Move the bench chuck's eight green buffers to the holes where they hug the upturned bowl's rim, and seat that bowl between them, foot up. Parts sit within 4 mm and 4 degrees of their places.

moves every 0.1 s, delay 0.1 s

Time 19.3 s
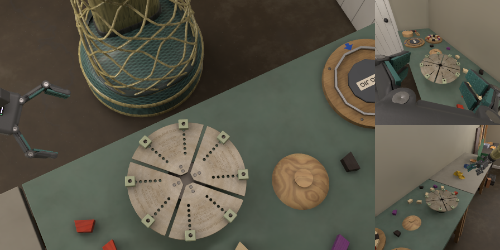C571 R431734330591540492483518403112e428638417

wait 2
R502500500
R504499499501501498500
R506499498502502497500
R508499497503503496500
R510498496503503495500
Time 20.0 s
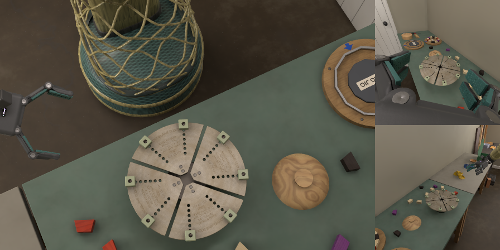C571 R433734329592537491482521404112e428638417

R513498496504503494500
R515497495505504493500
R516496494506505491500
R517496494506505490500
R518495493507506489500
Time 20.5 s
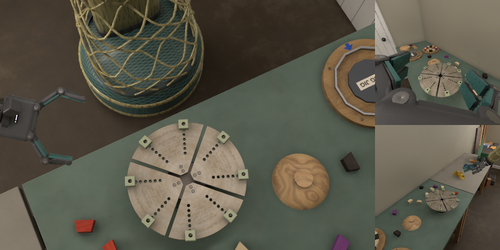C571 R441732327596525487478533408112e426638416

R520494493509506488500
R521493493510506487500
R521492492511507486500
R521492492512507485500e495501496
R521491492513506484500e496502495
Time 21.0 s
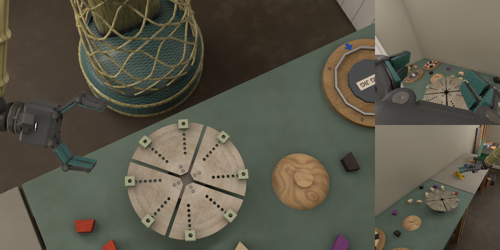C571 R453728322597505478479555419112e422638414

R522490492514506483500e494502495
R521490492515506481500e492501495
R519489493516506480500e491501495
R517489493517506479500e491501495
R516489494518505478500e491501495
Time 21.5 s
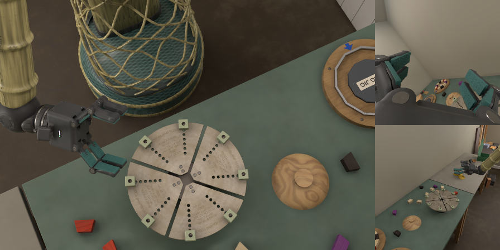C571 R464723318592480465496581441112e419639411

R515489494518505478500e490501495
R514490494519504477500e490501495
R512491496520504475500e490502495
R510492496520503474500e490502495
R508493497520502474500e490501495
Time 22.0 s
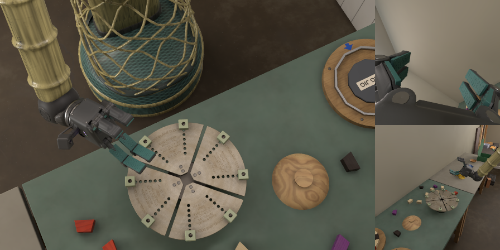C571 R472717315574458447533591474112e413640408

R506495498521502474500e490501495
R503497499521503473500e490501496
R500499500520503472500e490502496
R497500500519503472500e489502497
R494501500518503472500e490501498
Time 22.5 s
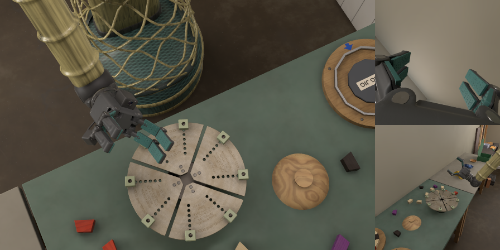C571 R473715314544453424578562506112e406641405

R491503500518504471500e490501498
R488506501517505471500e489501498
R486508501516506472500e489500499
R483509502515507472500e490500499
R482510505514508472500e490499500
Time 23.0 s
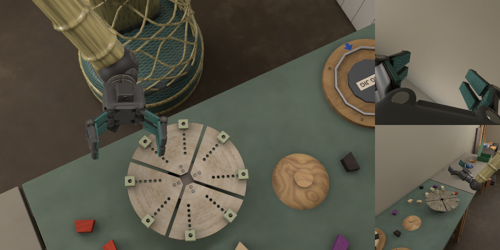C571 R466719314512465407599508510112e400641404

R482512507513509472500e490500500
R482514509513510473500e490500500
R483516512512511473500e490500500
R484517516511511474500e490501500
R486518518510511474500e490501501
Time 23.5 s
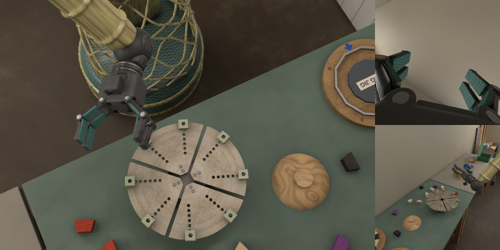C571 R457727319484488402591461490112e396641404

R487518520510512475500e490500501
R488519523509513476500e490500500
R490519525509513476500e490501499
R491520525509513477500e488501499
R492521524510514478500e487502499
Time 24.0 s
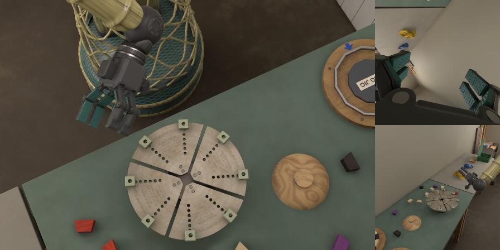C571 R450738333462521410554426459112e389642404

R494523523511514478500e485504498
R497525521512514477500e483505496
R500527518514513476500e479506494
R504528513516512474500e475508493
R509528509516512472500e472511492
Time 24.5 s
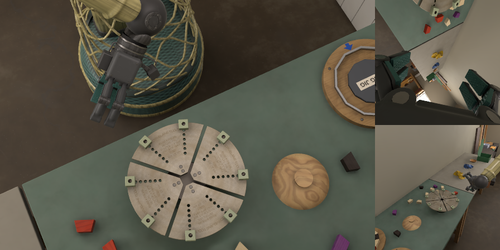C571 R448751343459556428511425435112e381644402

R513525504516510473500e472513491
R516520500514508475500e473513491
R517514498512507476500e474513492
R517511497511507477500e475513493
R517507495509506479500e477512494
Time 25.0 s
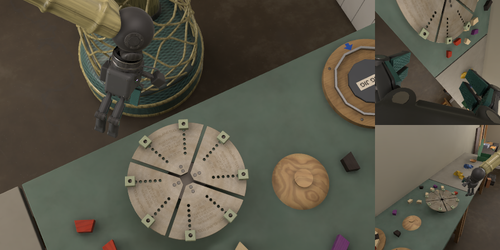C571 R456762345483587453466450420112e368650398

R516504494508506480500e479512494
R516501493507505482500e480511495
R515499493506505483500e483511496
R513498492505505484500e484510497
R511497492504504486500e485509497
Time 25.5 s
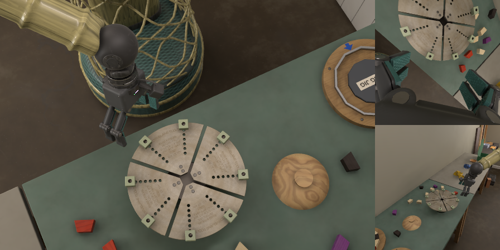C571 R466763341513594468443481420112e356656394

R509497494504504488500e487508497
R508496494503504490500e490507498
R507496494502503491500e491506498
R506497496502503492500e492505499
R505497497502502494500e495504499
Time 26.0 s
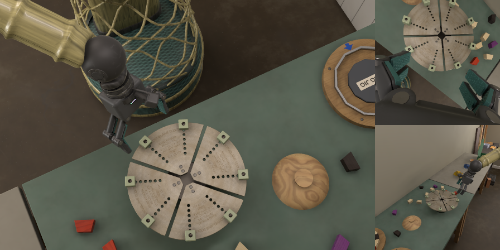C571 R470761338527592472436496424112e352660393

R503497498501501496500
R502498499
hold
hold
R501514500500500500460
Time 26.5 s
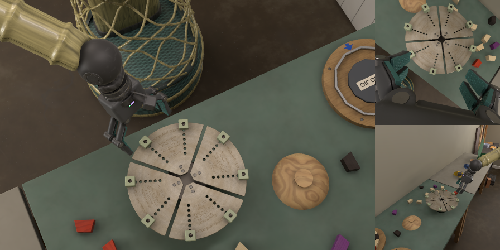C571 R471760338531591473434500425112e350661393

R501528499500501500460
R501535499500501500460
R501534500500500500460
R500520501499500500471
hold
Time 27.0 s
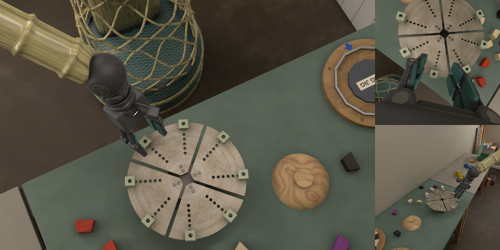C571 R471775337531591473434500425043e355662388

R500499501
hold
R501502500
R500512501
R499521503501499499500
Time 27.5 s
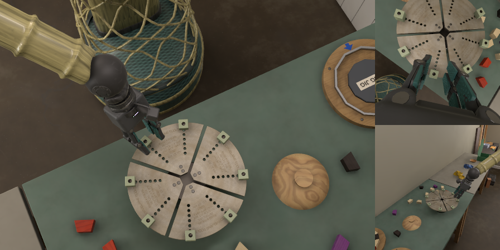C571 R471778337531591472433500425038e358662388

R499524502
R499522500
R500513501e511498498
Re506496501
hold
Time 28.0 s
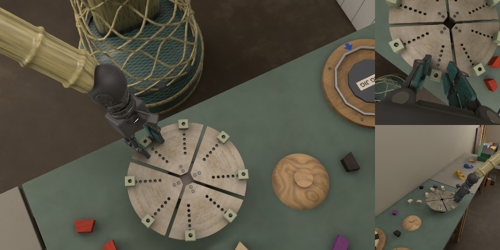C571 R471787338532591473434501425038e361663385

hold
R500501499500500500462
hold
hold
hold
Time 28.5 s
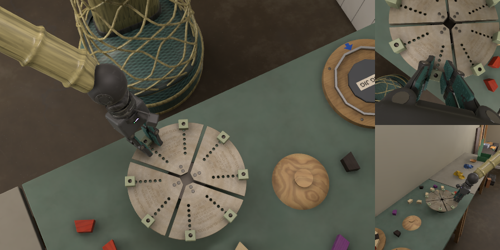C571 R470787338532591473434501425023e361663385

R500498501
R500492501
R501486499
R504485496
R509488492
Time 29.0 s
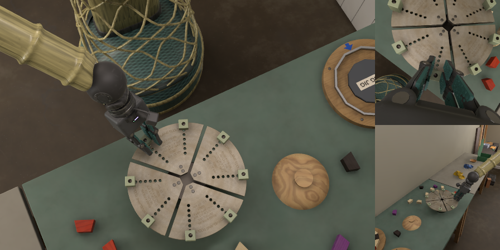C571 R471783337532591473434501425022e360663386

R517494486
R522500482
R517505485
R509506492
R503504498
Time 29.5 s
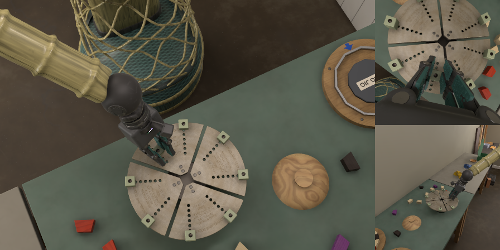C571 R479783330532591473434501425022e367665380

R501503500
R501504500
R500505500
R500510501
R500513501
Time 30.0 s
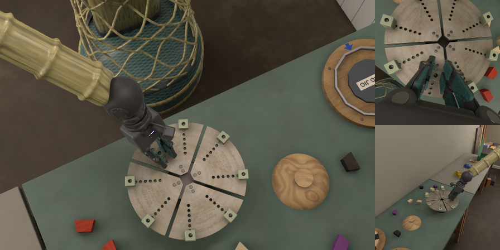C571 R479785330532591473434501425022e368665380

R500508500
R499500500
hold
hold
R500500500500501501516
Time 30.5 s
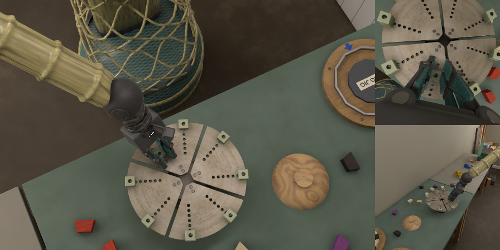C571 R479787330532591473434501425022e369666379

hold
R500499500500500500500
hold
R500494501
R502485501
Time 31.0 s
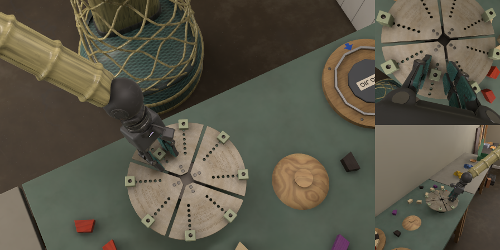C571 R479787330532591473434501425038e369665379

R506481502
R512484504
R524490506499500500500
R538495510
R548498513
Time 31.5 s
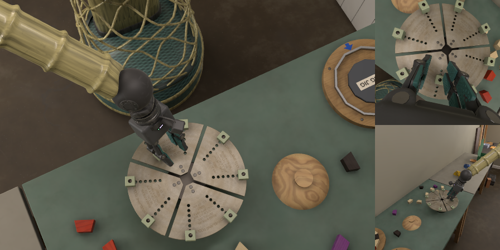C571 R490779333532591472434501425038e376662381

R551500514499500499500e550491500
R550500514e550491502
R547500514e546495502
R538503511e538498501
R525508507500500499500
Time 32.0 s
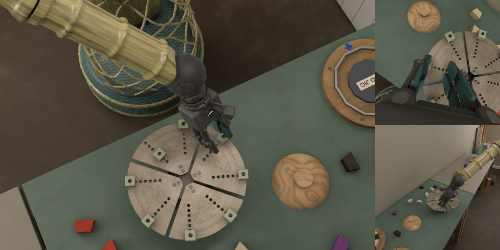C571 R514779340532590472434500425038e398658381

R512514503
R504518501
R501516500
hold
hold
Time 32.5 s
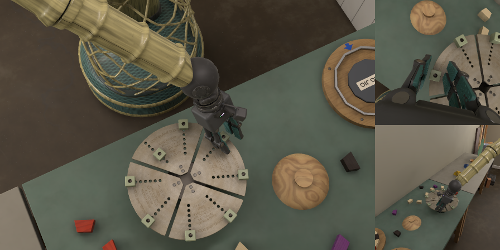C571 R519787341533590472434501425038e409660380

hold
hold
R500501500500500500462
hold
hold
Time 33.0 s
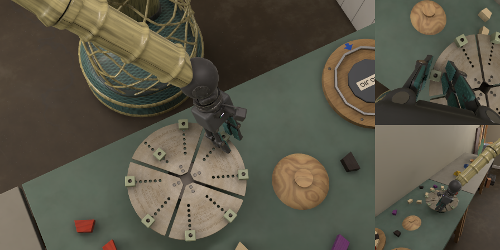C571 R519787341533590472434501425024e409660380

hold
R500496500
R500489500
R498484498
R495485494499499499500
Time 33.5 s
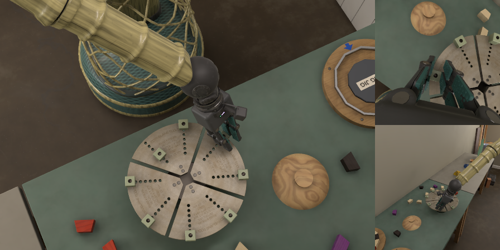C571 R519784341533590472434501425022e408660380

R489491488
R483498480500500500500
R483502480
R489504488
R495505495
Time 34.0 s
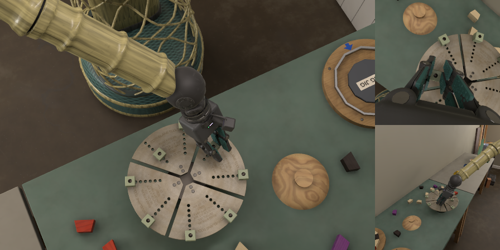C571 R512782332534590472434501425022e398662377

R499505499
R500504500
R500504501
R500507501e507499501
R501513501
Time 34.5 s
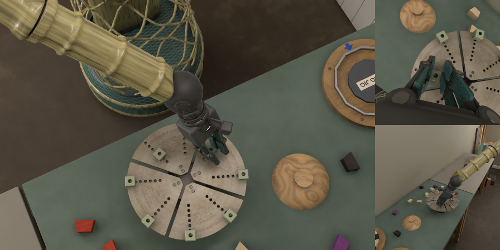C571 R511785332534590471434501425022e399663377

R501512500
R501503500
R500501500
R501500500
hold
hold
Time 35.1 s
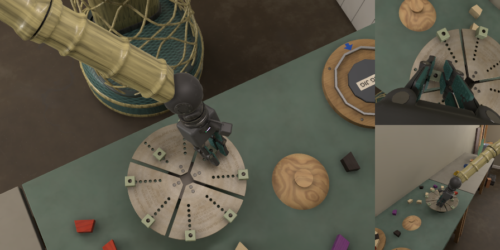C571 R511787332534590471434501425022e400663377

R501500500500500500516
hold
hold
R500500500
R500494500
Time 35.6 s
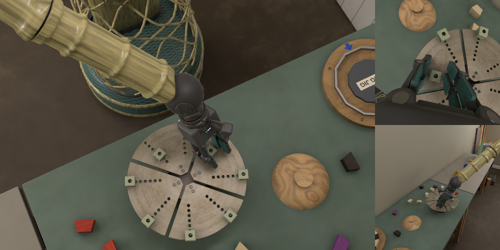C571 R511787332533590471434501425038e400663377

R500484500
R501480495
R503484488
R507491477499500499500
R511496464
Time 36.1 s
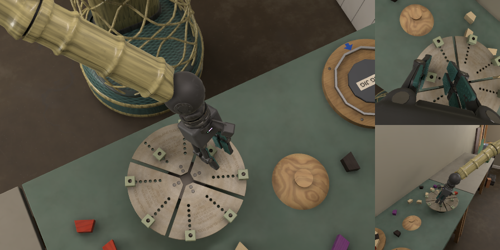C571 R513779326534589471434501425038e396665375

R512498454499500499500
R513499449
R513500449499500499500e509525481
R513501453498500498500e511523483
R510503463e510520486
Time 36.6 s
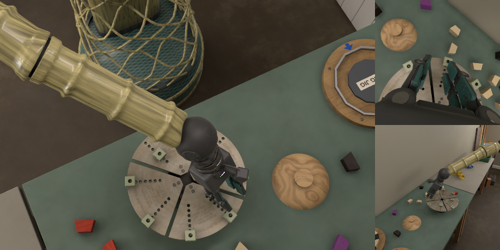C571 R520779300535589470434501425038e400679364

R506507476e508514491
R504513488
R502518496
R501516500
R500507501
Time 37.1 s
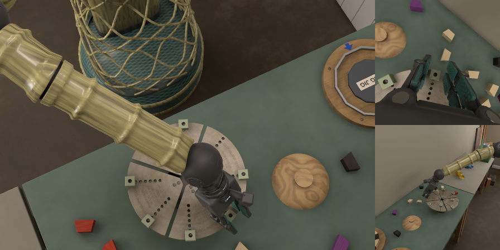C571 R521785293536588469434501425038e403685360

hold
hold
R500500500
R500500500500500500462
R500500500
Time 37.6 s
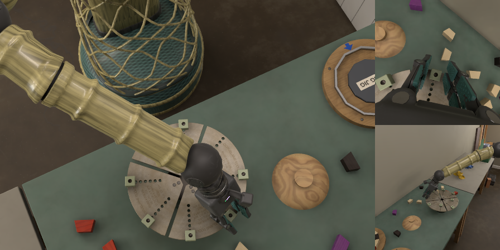C571 R521786293536588469434501425037e404685360

hold
hold
R500496500
R500489500
R498484503
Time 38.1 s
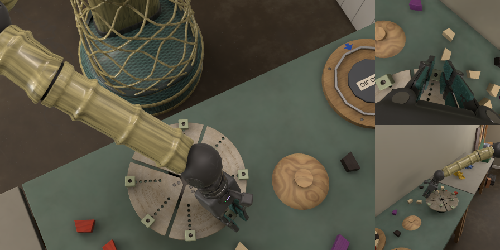C571 R521786293536588469434501425022e404685360

R494485507
R487491512
R481499518
R481502517
R487504512
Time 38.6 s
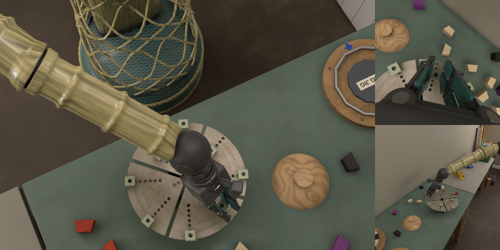C571 R514781299536588469434500425022e395679364

R495505506
R499506501
R500505500
R500503500
R500506501
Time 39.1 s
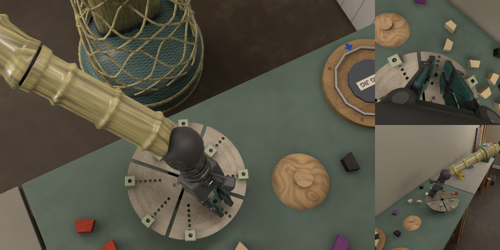C571 R512784301536588469434501425022e395679364

R501513500e507501499
R501512500
R501504500
R500501500
R500500500
hold
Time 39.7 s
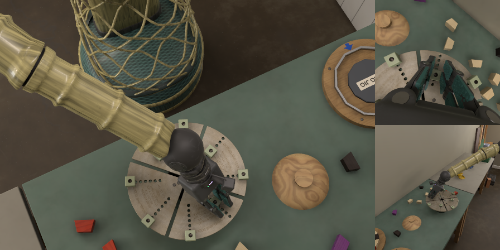C571 R513786301536588469434501425022e396679364

hold
R501500500500500500516
hold
hold
R500500500
R499494500
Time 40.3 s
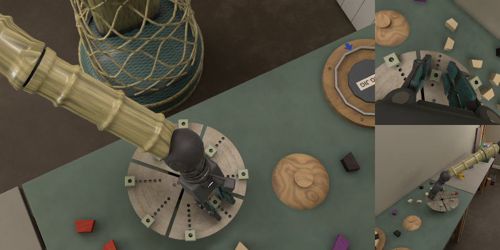C571 R513786300536588469434501425038e396679364

R499484500
R495480499
R488484498
R477490494
R464495490
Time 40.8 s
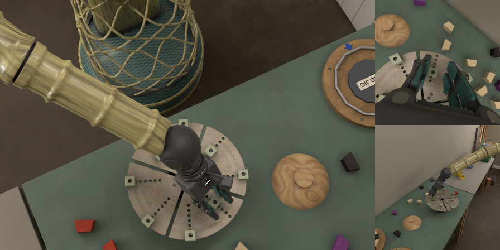C571 R509779300536588469434500425038e388678365

R454498487501500500500
R449500486
R450501486501500501500e459508505
R453501488
R463503490
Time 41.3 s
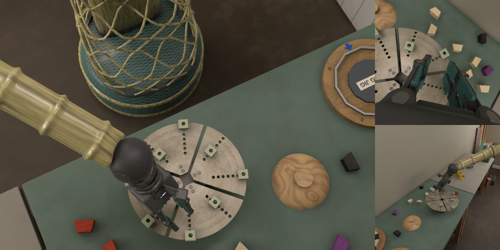C571 R485779293536588470434501425038e369682366

R476507494
R487513496
R496519499
R500517500
hold
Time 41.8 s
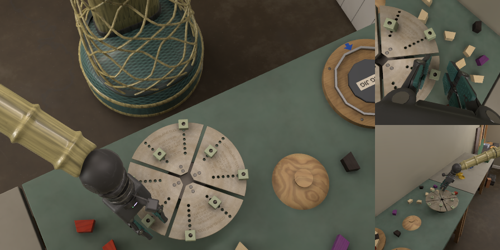C571 R473785289536589470434501425038e360687366

hold
hold
hold
hold
hold
R501499501
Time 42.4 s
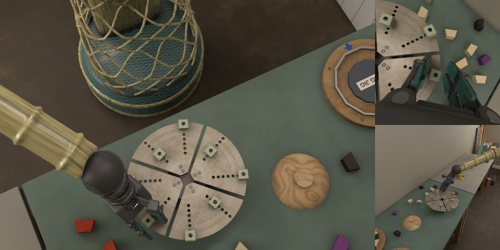C571 R473786289535589470434501425038e361687366

hold
hold
hold
R500500500500500500462
hold
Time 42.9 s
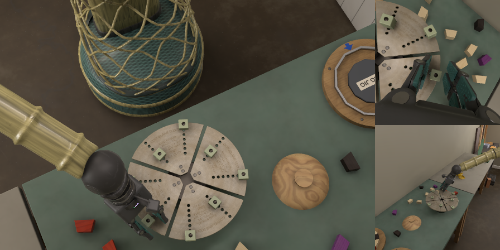C571 R473786289535589470434501425038e361686366

hold
hold
R501498501
R501492501
R502485501
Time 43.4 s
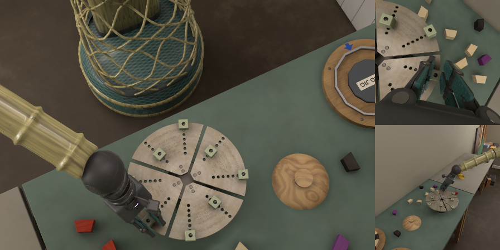C571 R473785289535589470434501425022e360686366

R505484505
R509488510500500500500
R514496516
R519501520
R515503517
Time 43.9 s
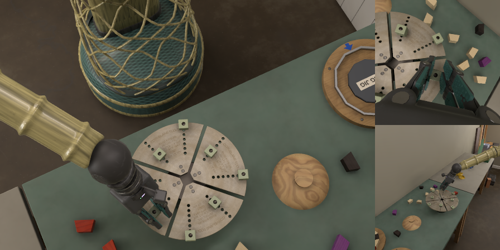C571 R478781295535589470434501425022e362683368

R508504510
R503505504
R501505501
R500504500
R500504500
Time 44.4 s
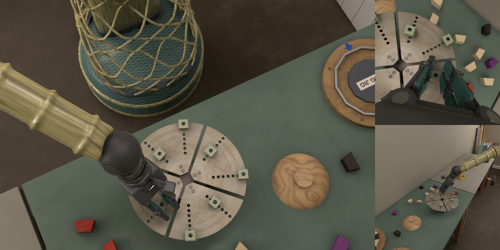C571 R481783298535589470434501425022e366681368

R500509500
R500514500
R500509500
R501501500
R501500500
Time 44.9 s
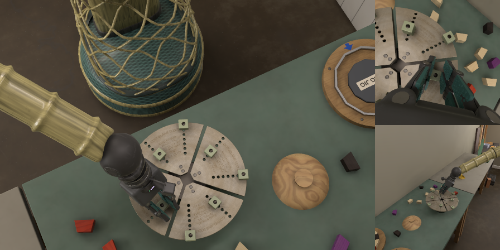C571 R481786298535589470434501425022e367682367

hold
hold
R500500500500500500516
hold
hold
hold
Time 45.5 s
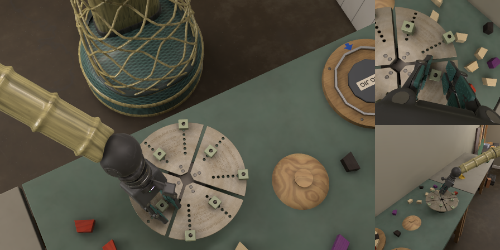C571 R481786298535589470434501425038e367682367

R501494500e503494503
R501485500500501500500e502490506
R503481498499506500500e506488507
R506484494499512500500e518483507
R510490489500515500500e530481506
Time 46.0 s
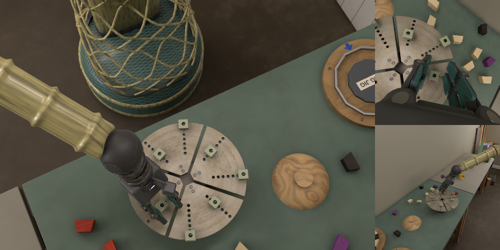C571 R482780297533588467427501431038e370676370

R514494486500517500500e538481505
R514497486499518500500e541484504
R513498485499518500500e542487504
R514499485499518500500
R514500485499518500500
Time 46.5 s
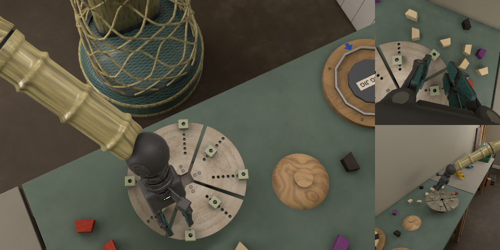C571 R490778289520588458409501459038e392669372

R514500486499518500500
R513501486500518500500
R512504487500516500500
R509509489499514500500
R506513494499510500500
